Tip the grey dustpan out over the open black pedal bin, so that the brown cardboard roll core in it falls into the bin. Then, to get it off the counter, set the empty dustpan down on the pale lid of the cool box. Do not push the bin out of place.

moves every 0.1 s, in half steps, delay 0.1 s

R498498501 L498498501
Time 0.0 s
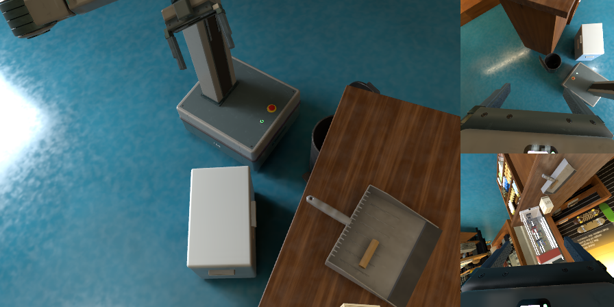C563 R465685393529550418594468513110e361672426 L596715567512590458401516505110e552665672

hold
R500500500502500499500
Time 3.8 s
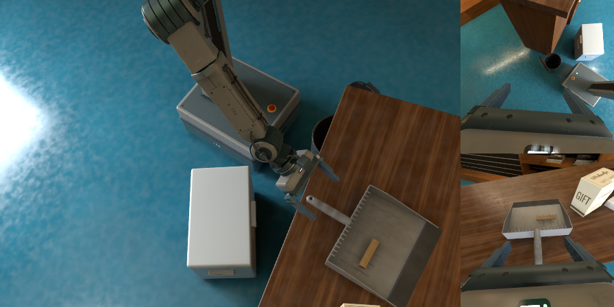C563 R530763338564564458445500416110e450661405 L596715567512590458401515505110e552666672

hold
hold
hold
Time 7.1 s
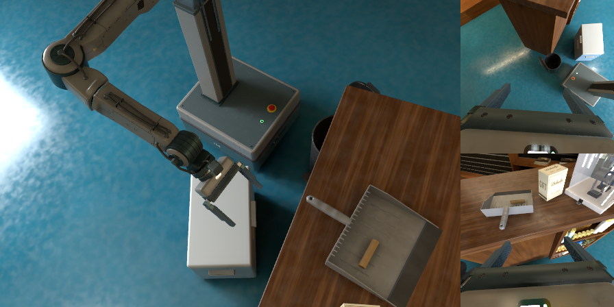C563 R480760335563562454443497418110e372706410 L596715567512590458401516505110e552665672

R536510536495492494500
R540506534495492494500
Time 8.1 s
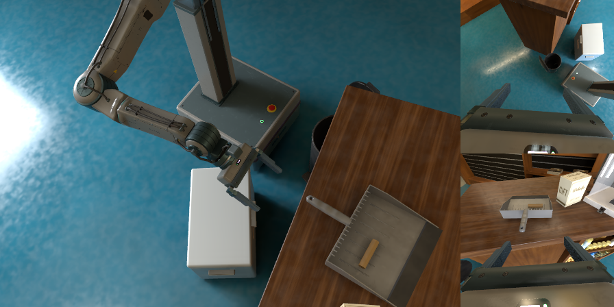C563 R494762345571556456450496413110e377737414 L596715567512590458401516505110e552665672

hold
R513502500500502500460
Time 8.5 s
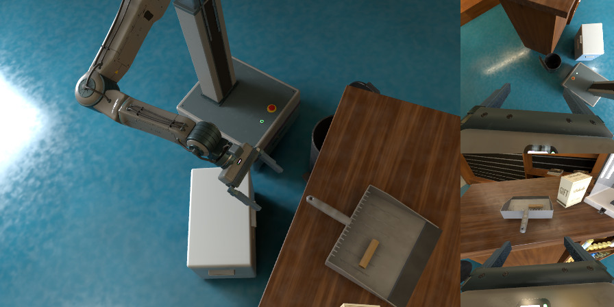C563 R496762345571556456450496414110e381743414 L596715567512590458401516505110e552665672

R597516491505504502500
R615520488505504502500
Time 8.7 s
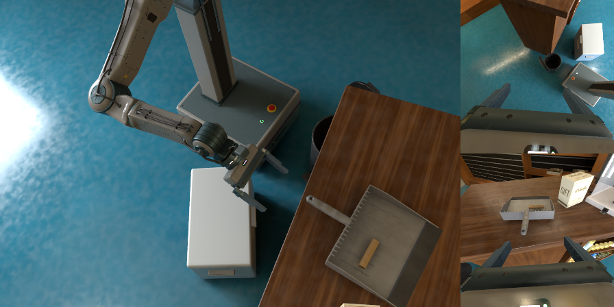C563 R502764344570556456449497414104e393757416 L596715567512590458401516505110e552665672

R620524488506504504462
R611532484508506507500
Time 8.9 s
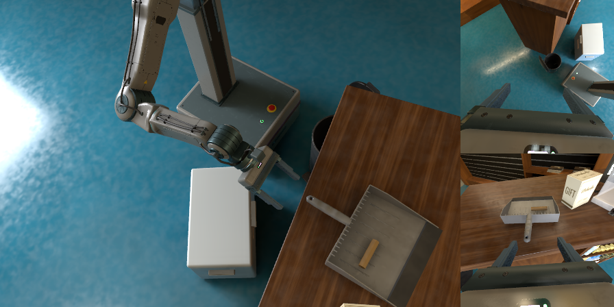C563 R512766343569558457448498415061e409766417 L596715566512590458401516505110e552665672

R594536481509506509500
R564534481508506507500
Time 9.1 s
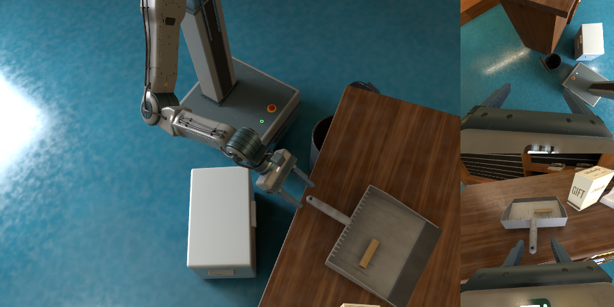C563 R523769341567560457447500415055e424771418 L596715566512590458401515505110e552666672

R537528484505506506500
R513518491
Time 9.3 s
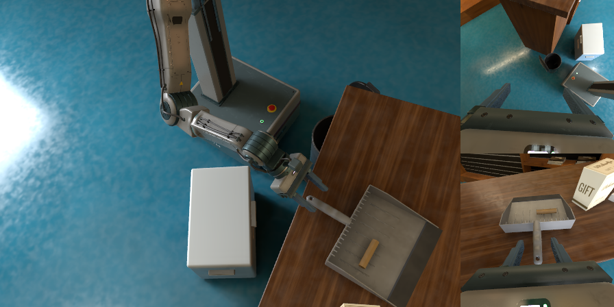C563 R529773339565563458446500416055e431772419 L597715567512590458401515505110e552666672

hold
R497500499
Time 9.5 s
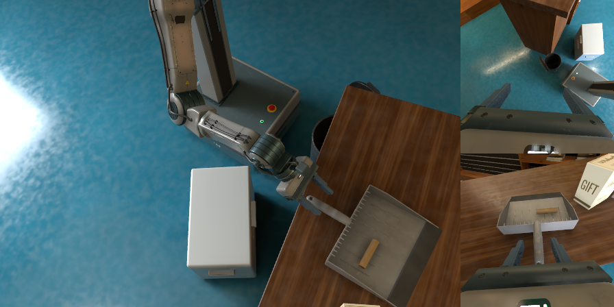C563 R530774339564564458445500417055e433772420 L596715567512590458401515505110e552666673

hold
hold
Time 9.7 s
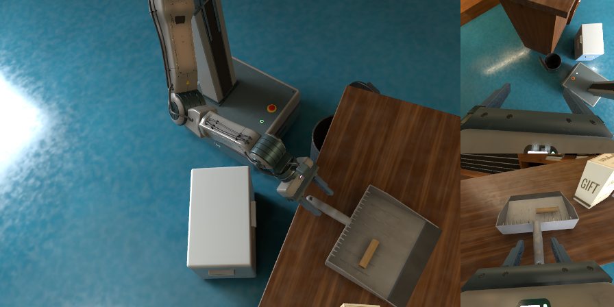C563 R530774338564564457444500417055e433772420 L596715567512590458401516505110e552666672

hold
hold
hold
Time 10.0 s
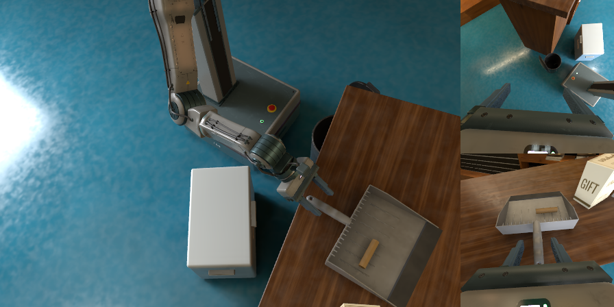C563 R530774338564564457444500417055e433772420 L596715567512590458401515505110e552666672

R497496499
hold
hold
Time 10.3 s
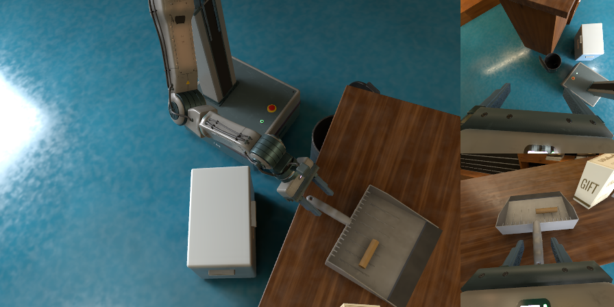C563 R530774338564564457444500417055e433772419 L596715567512590458401516505110e552666672

hold
R506506495
R515516490
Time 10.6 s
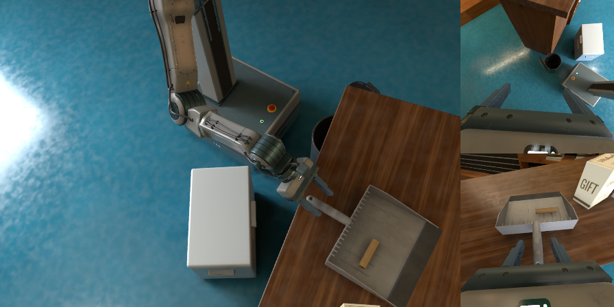C563 R530774338564564457444500417055e433772419 L596715567512590458401515505110e552666672

R525528483501500502500
R532534479
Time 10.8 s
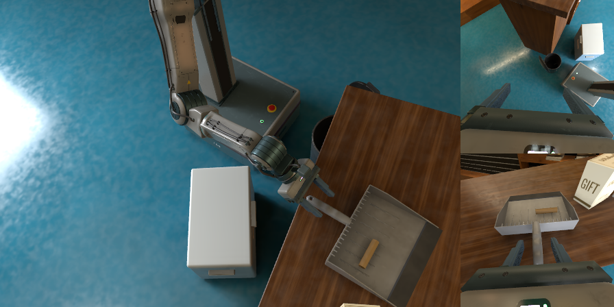C563 R531776337564564457444500417055e436772420 L596715567512590458401516505110e552666672

R536536477
R536534477
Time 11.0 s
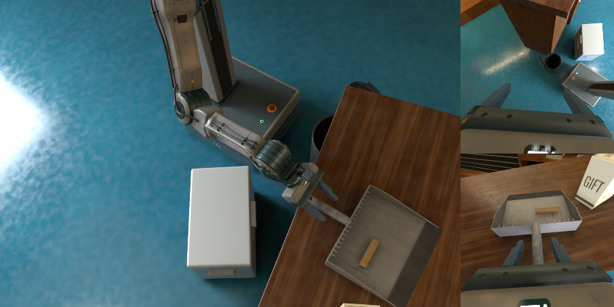C563 R535780335564565458444500417055e441772420 L596715567512590458401516505110e552666672

R530532480
R525526483
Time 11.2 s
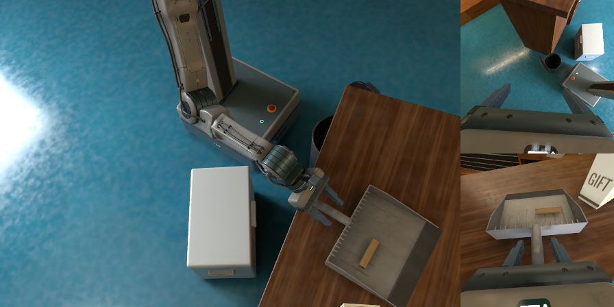C563 R538783333564565458445500417055e445771421 L596715567512590458401515505110e552666672

R516518487
R510510493
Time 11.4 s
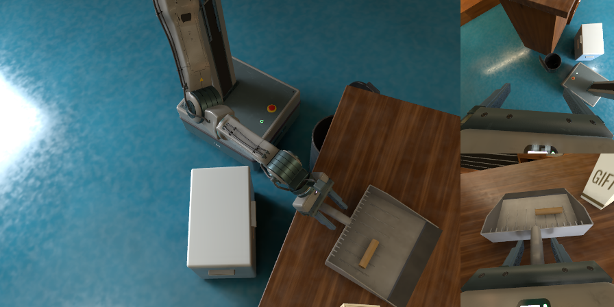C563 R540785331563565458444500417055e448771421 L596715567512590458401515505110e552666672

R504504495
hold
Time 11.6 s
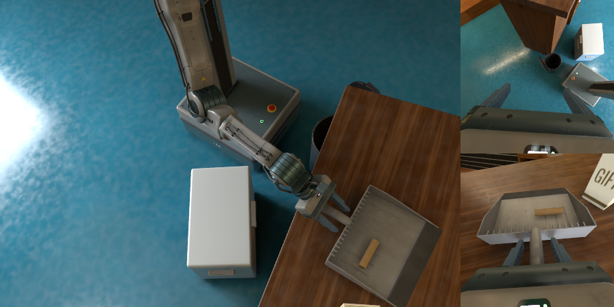C563 R541787330563565458444500417055e449771421 L596715567512590458401515505110e552666672

hold
R496498502500500500460
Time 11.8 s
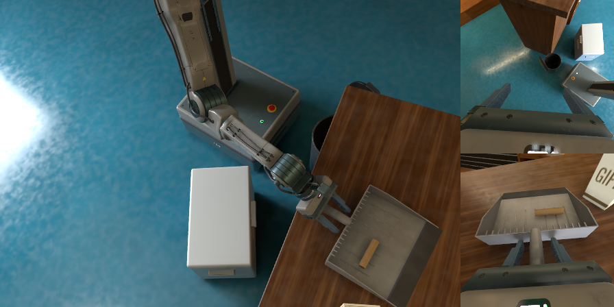C563 R542787330563565458444500417055e449771421 L596715567512590458401515505110e552666672

R496498502500500500460
R498498501500500500460
R498496501
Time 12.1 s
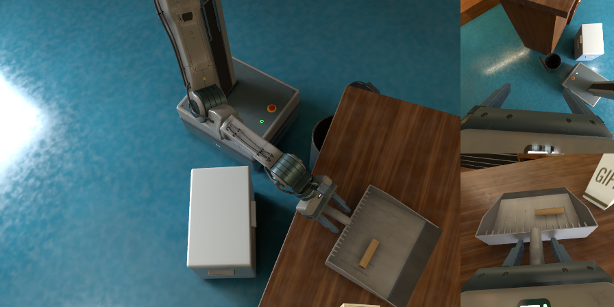C563 R541787330563565458444500417053e449771421 L596715567512590458401515505110e552666672

R498496501499500498460
R498496501499500498478
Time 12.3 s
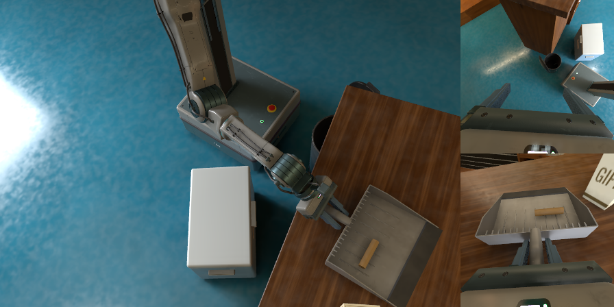C563 R542787330563565458444500417022e449771421 L596715567512590458401516505110e552666672

hold
hold
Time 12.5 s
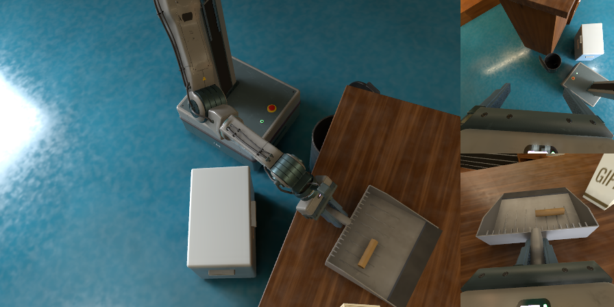C563 R542787330564564458445500417022e449771421 L596715567512590458401515505110e552666672

hold
hold
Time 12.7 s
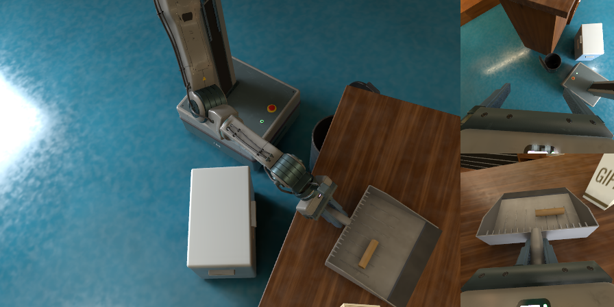C563 R542787330564565458445500417022e449771421 L596715567512590458401515505110e552666672

hold
hold
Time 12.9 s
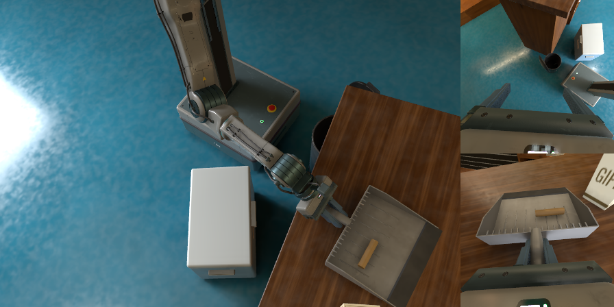C563 R542787330563565458445500417022e449771421 L596715567512590458401515505110e552666672

hold
hold
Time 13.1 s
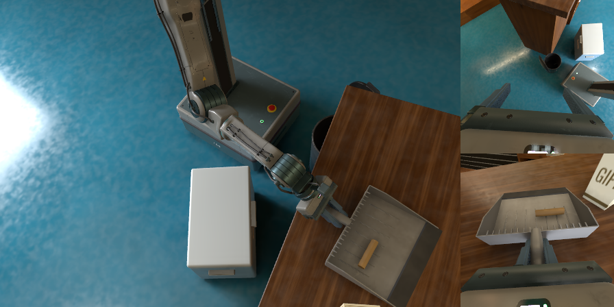C563 R542787330563565458444500417022e449771421 L596715567512590458401515505110e552666672

hold
R499490503
R499480503497500495500
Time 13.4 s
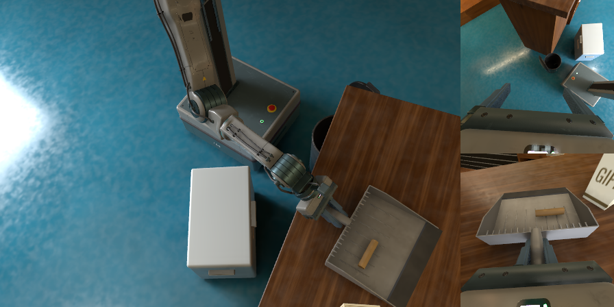C563 R542787330563565458444500417022e449771421 L596715567512590458401515505110e552666672

R499464503494500492500
R498448501491500487500
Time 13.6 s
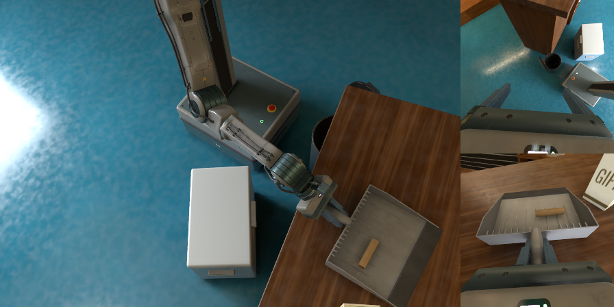C563 R542785330564564457444500417022e449771421 L596715566512590458401515505110e552666672

R498434501489500483500
R498428501488500481500
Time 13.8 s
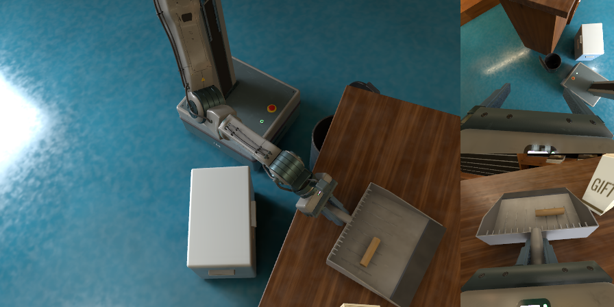C563 R542780330567559455444500417022e446771420 L596715567512590458401515505110e552666672

R498436501489500483500
R498452501492500488500
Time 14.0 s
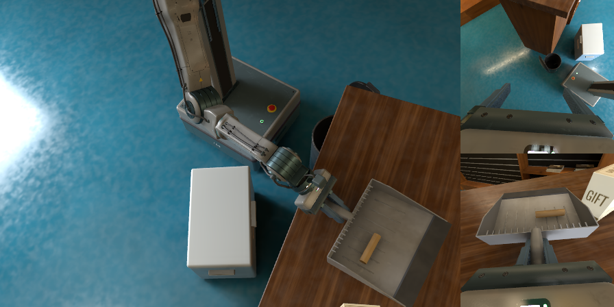C563 R542775330569555454444500417022e445771420 L596715567512590458401515505110e552666672

R500470500
R500484500495500496500
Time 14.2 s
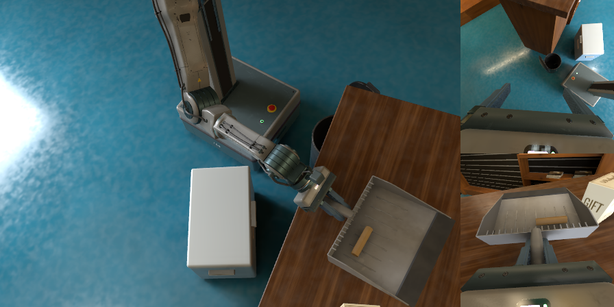C563 R542771330571552453444500417022e444770419 L596715567512590458401516505110e552666672

hold
hold
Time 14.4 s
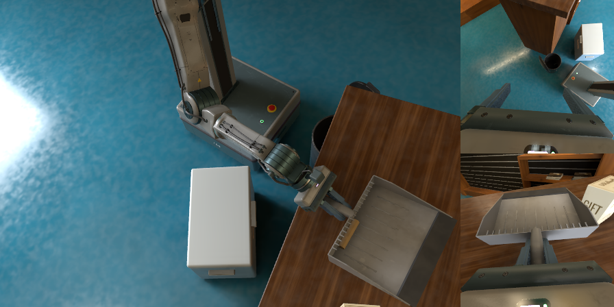C563 R542771330571552452444500417022e444770419 L596715566512590458401515505110e552666672

hold
R494496514499498498500
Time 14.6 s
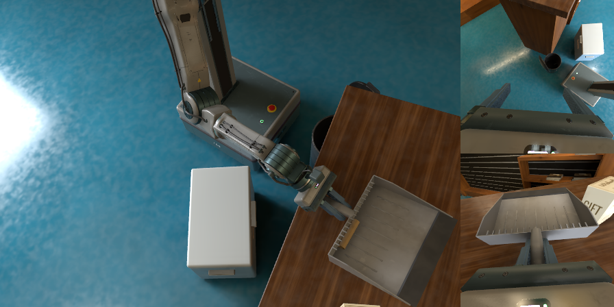C563 R542771330571551452444500417022e444771419 L596715567512590458401515505110e552666672

R489496528499494498500
R481494555499486498500
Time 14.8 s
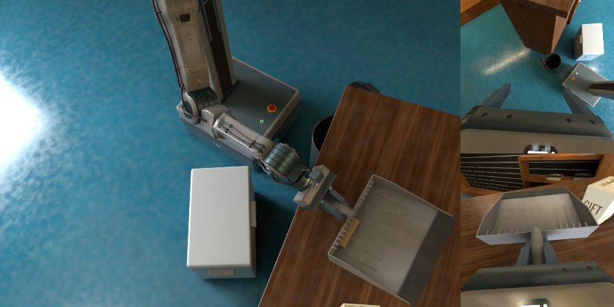C563 R542771332572551453445500416022e443771420 L596715566512590458401515505110e552666672

R473492579499480498500
R466490605499474498500
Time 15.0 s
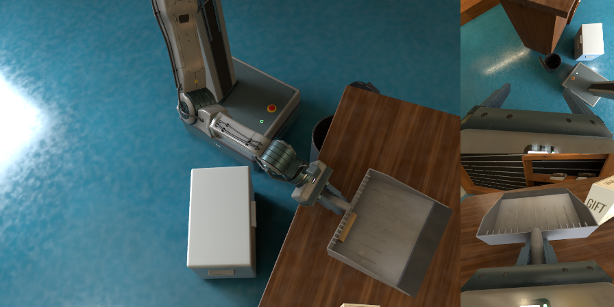C563 R540771336574552456449500414022e441772420 L596715566512590458401515505110e552666672

R461490621499470498500
R458490629499468498500
